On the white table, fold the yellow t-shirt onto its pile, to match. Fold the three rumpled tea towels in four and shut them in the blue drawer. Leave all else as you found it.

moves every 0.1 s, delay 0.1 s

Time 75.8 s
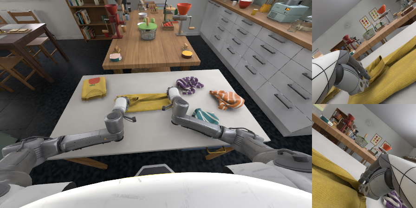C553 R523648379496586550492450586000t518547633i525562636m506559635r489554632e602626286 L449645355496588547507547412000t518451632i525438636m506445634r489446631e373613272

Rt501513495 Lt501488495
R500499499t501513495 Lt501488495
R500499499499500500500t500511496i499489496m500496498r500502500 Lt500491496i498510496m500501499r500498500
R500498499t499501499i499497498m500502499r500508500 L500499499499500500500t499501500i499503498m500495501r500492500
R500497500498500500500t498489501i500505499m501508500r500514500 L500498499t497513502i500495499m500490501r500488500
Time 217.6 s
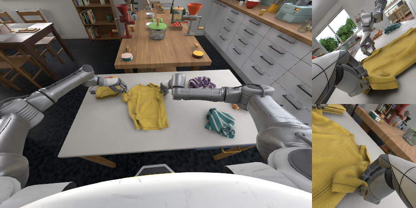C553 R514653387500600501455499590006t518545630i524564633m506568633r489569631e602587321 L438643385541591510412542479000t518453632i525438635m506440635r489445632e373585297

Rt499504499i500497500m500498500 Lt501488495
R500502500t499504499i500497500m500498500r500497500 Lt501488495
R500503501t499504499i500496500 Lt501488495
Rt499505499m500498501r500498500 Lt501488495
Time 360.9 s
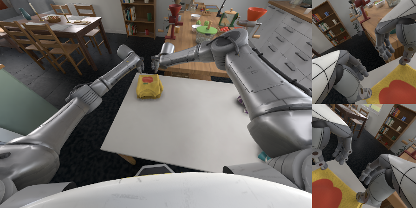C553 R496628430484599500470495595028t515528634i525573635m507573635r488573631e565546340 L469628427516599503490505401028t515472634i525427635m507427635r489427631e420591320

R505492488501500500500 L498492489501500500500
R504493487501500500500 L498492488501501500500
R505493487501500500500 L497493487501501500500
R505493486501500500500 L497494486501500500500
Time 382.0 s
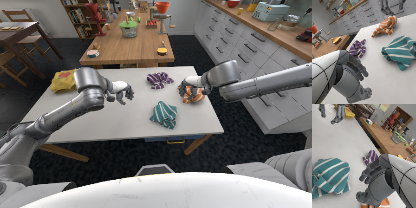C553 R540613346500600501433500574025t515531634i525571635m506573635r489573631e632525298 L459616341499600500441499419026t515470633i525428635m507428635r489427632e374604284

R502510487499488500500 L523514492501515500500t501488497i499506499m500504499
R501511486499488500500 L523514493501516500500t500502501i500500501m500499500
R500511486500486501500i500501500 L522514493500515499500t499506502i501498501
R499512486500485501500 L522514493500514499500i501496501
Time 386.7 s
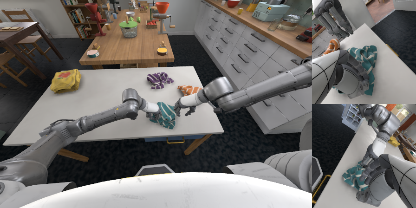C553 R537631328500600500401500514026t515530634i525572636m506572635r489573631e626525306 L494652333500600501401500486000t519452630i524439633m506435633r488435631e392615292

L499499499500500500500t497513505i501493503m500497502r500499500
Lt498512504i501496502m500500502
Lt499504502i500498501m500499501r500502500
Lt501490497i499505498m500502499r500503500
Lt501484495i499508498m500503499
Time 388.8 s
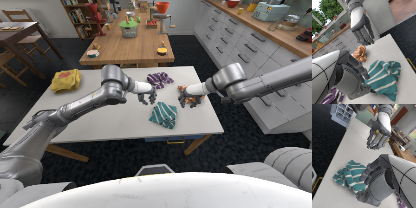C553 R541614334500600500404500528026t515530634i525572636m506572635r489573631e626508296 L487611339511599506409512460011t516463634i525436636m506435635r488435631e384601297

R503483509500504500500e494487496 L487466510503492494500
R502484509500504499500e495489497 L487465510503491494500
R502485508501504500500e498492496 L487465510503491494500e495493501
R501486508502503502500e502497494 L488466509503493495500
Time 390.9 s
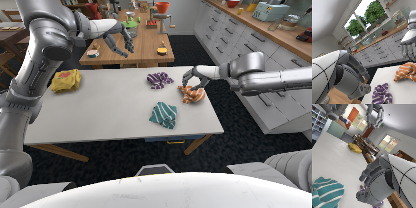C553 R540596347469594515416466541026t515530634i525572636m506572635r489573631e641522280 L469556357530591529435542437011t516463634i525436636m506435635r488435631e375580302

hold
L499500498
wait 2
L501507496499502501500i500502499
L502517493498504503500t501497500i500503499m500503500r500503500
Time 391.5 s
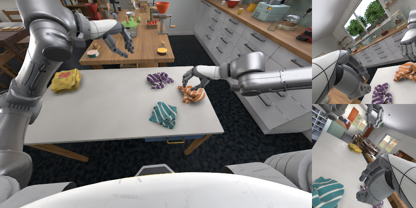C553 R540596347469594515416466541026t515530634i525572636m506572635r489573631e641522280 L469556357531591529435542437011t516463634i525436636m506435635r488435631e375580302

L504527490498506504500t500496499i499503499m500501500
L505534488497508505500t500499500i499500500r500501500
L506536488496508505500r500501500
L507536488496508505500t500495498i500502499m500502499e503517494
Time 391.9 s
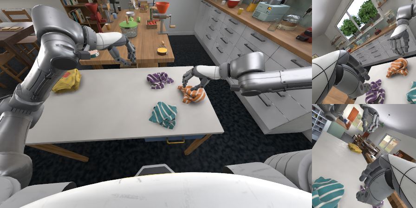C553 R540596347469594515416466541026t515530634i525572636m506572635r489573631e641522280 L470567354528593524428536441006t517460634i525438635m506437635r488437631e375584299

L508536487497509505500t500500501i501500500m500501500
L508537487497509506500t500499500
L508537488496509506500t500494499i499502500m500501500
L508536488496508505500t500500501i500499500m500501500
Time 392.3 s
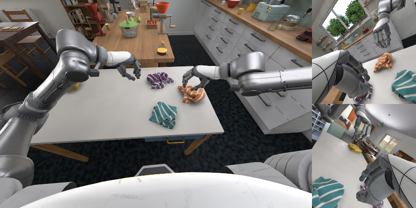C553 R540596347469594515416466541026t515530634i525572636m506572635r489573631e640522280 L474585348521597515417526451005t517460634i525438635m506438635r489438631e376592296

L508536488497508505500t500499500i499500500
L508536488497509505500t499504501i501499501
L509536487498511504500
L510536486499512503500
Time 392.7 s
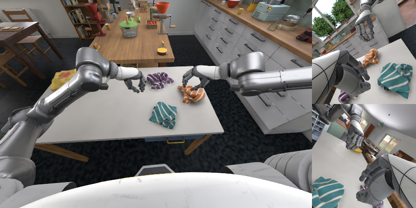C553 R540596347469594515416466541026t515530634i525572636m506572635r489573631e640522280 L478602343516598507409517461004t517459634i525438635m506438635r489438631e378597294

L512536486499512503500e509517496
L513535485499512503500
L513535485499512503500
L512535487500512503500
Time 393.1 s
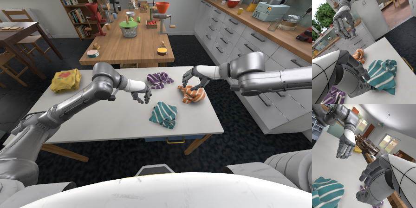C553 R540595347469594515416466541026t515530634i525572636m506572635r489573631e640522280 L483617337512599503403512478005t517460634i525438636m506439635r489438631e381603293

L511536489500512503500
L510536491499512503500
L509536494499511502500
L507537497500508501500
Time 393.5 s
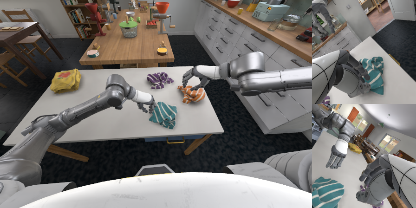C553 R540595347469594515416466541026t515530634i525572636m506572635r489573631e640522280 L488633333508600500400508496005t517460634i525438636m506439635r489438631e386608293

L504535498500504501500
L502531499
L500524499
L500517499
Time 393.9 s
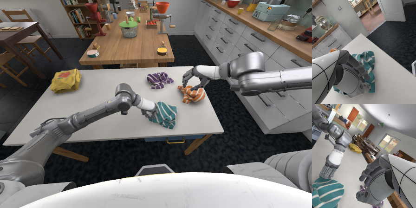C553 R540596347469594515416466541026t515530634i525572636m506572635r489573631e640522280 L489647332506600499400506501005t517460634i525438636m506439635r489438631e388612291

L500509499
hold
L499499499
hold
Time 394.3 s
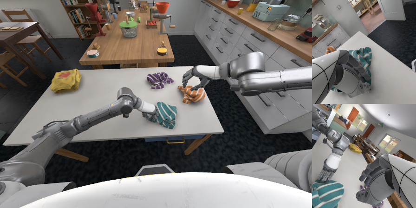C553 R540596347469594515416466541026t515530634i525572636m506572635r489573631e640522280 L490652332507600500400507501005t517460634i525439636m506439635r489438631e388614289

Lm500500501
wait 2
L499500499
L499501499
hold
L500500499t500503500i500497500m500497500r500497500
L502500499
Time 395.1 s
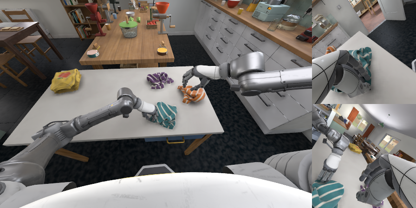C553 R540596347469594515416466541026t515530634i525572636m506572635r489573631e640522281 L490652332507600500400507501005t517460634i525439636m506439636r489438631e388614289

L503501499m500496500
L503500499t499504500i500497500m500493500r500497500
L502500499
L503500499t499507500i500495500m500491500r500495500
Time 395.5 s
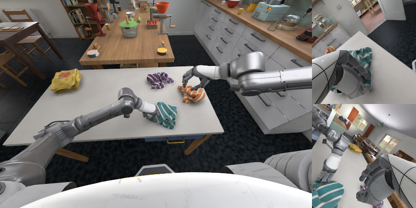C553 R540596347469594515416466541026t515530634i525572636m506572635r489573631e640522281 L491652332507600500400507501012t516463634i525435635m506435634r488434631e389614289

L503500499t499505500i500498500m500495501r500498500
L503500499t499508500i500495500m500492501r500495500
L502500499t499508500i500495500m501492501r500495500
L501501499t499508500m501492501
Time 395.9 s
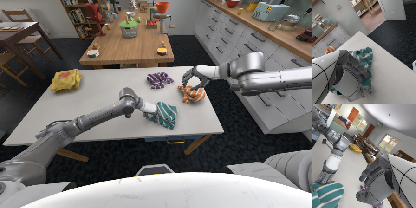C553 R540596347469594515416466541026t515530634i525572636m506572635r489573631e640522281 L492652332506600500400506501023t515469634i525431635m506429634r488430631e391615290

Lr500497501
Lt500501500m500497501
Lt500500501m500498502
Lm500499502
Lt500499501m500500502
Lr500501500
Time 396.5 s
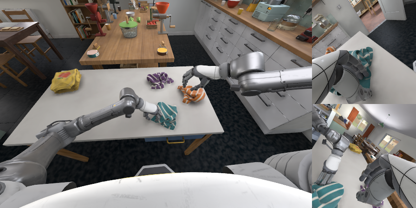C553 R540596347469594515416466541026t515530634i525572636m506572635r489573631e640522281 L493652333507600500400507501031t515473635i525427635m507425636r489427632e391615290

Lt500499500m499500501
Lt500498500m499501500
hold
L499502499m500501500
Lt500498499m500501500r500499500
L498502499t501496499i500502500m500502500r500501500
Li499501500r500503500
L497502498t501492498i499504499m500503499r500505500
Lt501488497i499506498m500504498
L497502499t501485496i499508498m500505499
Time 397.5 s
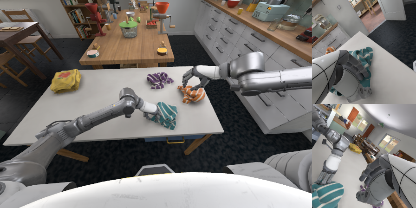C553 R540596347469594515416466541026t515530634i525572636m506572635r489573631e640522281 L492652332507600500400507501021t516466633i524430635m506427635r489431632e390615290

Lt500489497
L497501499t500493498i500504499m500503500r500501500
L497502499t499496499i500503499m500503499r500502500
L497502499t499497500m500503500r500502500
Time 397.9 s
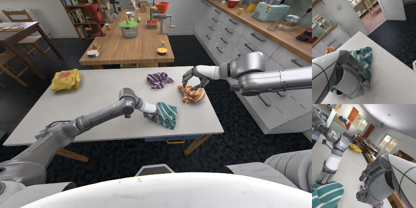C553 R540595347469594515416466541026t515530634i525572636m506572635r489573631e640522281 L492652332507600500400507501004t518454630i524437633m506431634r489433631e390615289

L497502499t499498500i500502500m500503500
L497502499t499498499i500502500m500503500r500502500
L497502499t499497499m500504500
L497502499t499497499i500503500r500502500
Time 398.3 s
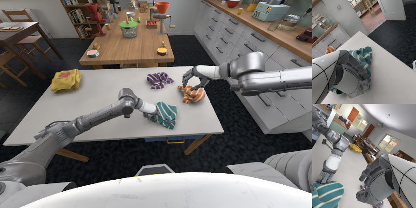C553 R540596347469594515416466541026t515530634i525572636m506572635r489573631e640522281 L491652333507600500400507501000t519452630i524439633m506433633r489435631e389614289

L497502499t499497499
L497502498t499497499m500503500r500501500
L497502498t499496499i499503499r500501500
Lt499496499m500503500r500501500
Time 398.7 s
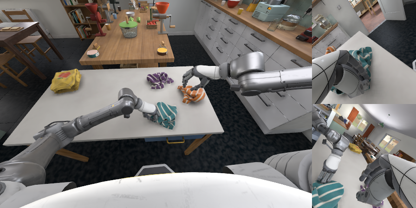C553 R540596347469594515416466541026t515530634i525572636m506572635r489573631e640522281 L491652332507600500400507501000t519452630i524440634m506435633r489437631e389614289

Lt499496499i500504499r500501500
Lt499495499i500504499
Lt499495498m500502500r500501501
Lt499494498m500503500
Lt500494498i499505498r500501500
L498503499t499495498r500501500
L499499499500500500500t499494498
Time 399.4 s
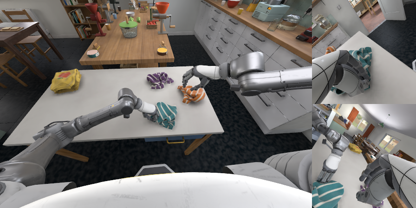C553 R540596347469594515416466541026t515530634i525572636m506572635r489573631e640522281 L490652332507600500400507501000t519451631i524440634m506438633r489440631e389614289

L498496499500499500500t500494498m500502500r500501500
L497493500500498500500t500494498
L496486499500497500500t498509504i501497502m500497502r500501500
L496481499500496500500t499506504i501500502m500501502r500505500
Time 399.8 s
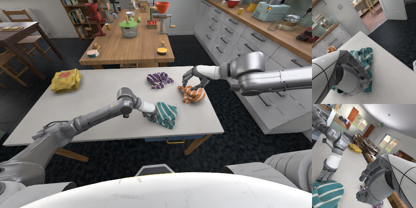C553 R540595347469594515416466541026t515530634i525572636m506572635r489573631e640522280 L490649332507600501400507499000t518451632i524439634m506439634r489441631e388613289

L497483499499497500500t499504503i501501501
L499491499t500497500i500505500m500504500r500505500
Lt501495500i500506500m500505500r500504500
Lt500498500m500505500r500499500
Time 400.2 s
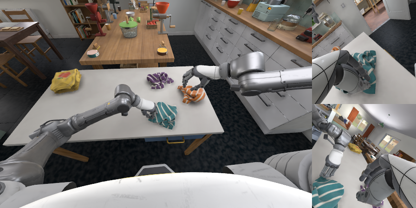C553 R540595347469594515416466541026t515530634i525572636m506572635r489573631e640522280 L489645332507600500400507496000t518454635i525442636m506442635r489447631e387612290

Lt500495499i499503499m500501500
L501496498500501500500t500499499i499498499m500496500r500494500
L503492498500502501500t498510500i501489500m500487500r500488501
L506491498501503501500t497517500i500487500m500485500r500484500
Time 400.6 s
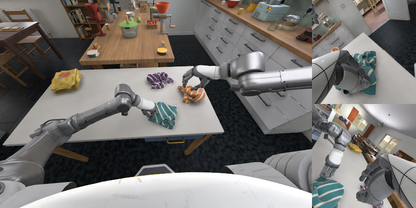C553 R540595347469594515416466541026t515530634i525572636m506572635r489573631e640522280 L490644332507600500400507497000t518454635i525441636m506441635r489443631e387612290

L509493498501504501500t496522500i500483500m500483500r500481500
L511498499i499487499r500488499
L511503499500502500500m500493500r500492500
L507508499i500497500
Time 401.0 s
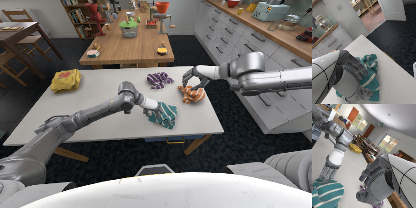C553 R540596347469594515416466541026t515530634i525572636m506572635r489573631e640522280 L494643332505600500400505501036t514476635i525423635m506423635r489423631e390610294

L503511499m500499500
L500513499
L499514499
L499513499
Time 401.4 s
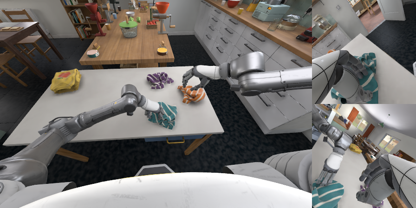C553 R540595347469594515416466541026t515530634i525572636m506572635r489573631e640522280 L495648332505600500400505502040t514477635i525421635m506421635r489421631e393613293

L499510499
L499506499
hold
hold
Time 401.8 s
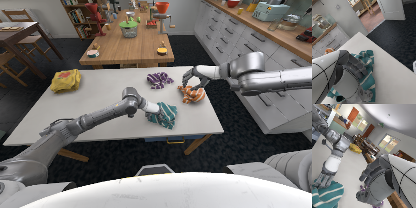C553 R540596347469594515416466541026t515530634i525572636m506572635r489573631e640522281 L495651332506600500400506502040t514477635i525421636m506421635r489421631e393614292

Lr500499500
hold
hold
L499501499
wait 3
Lt500497500i500503500m500502501r500502500
L498501499t501493499m500501500r500505500
Lt501485497i499508499m500503499r500506500
L497502499t502479494i499512497m500506498r500506500
